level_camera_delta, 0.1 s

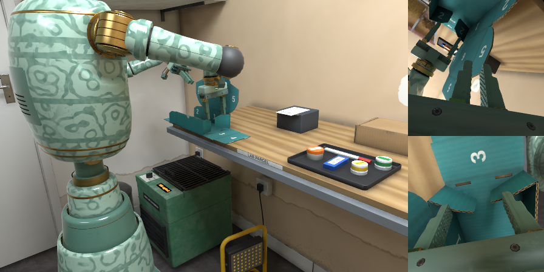R 30 305 1201, 6 100 1, -81 5 -58, 70. L -78 202 1448, 52 56 -64, 60 29 74, 13. Base. Camera 396, -2 31 95, 100 5 0

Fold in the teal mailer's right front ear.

R500508500500501501500 L493515506489481523497 B500500500
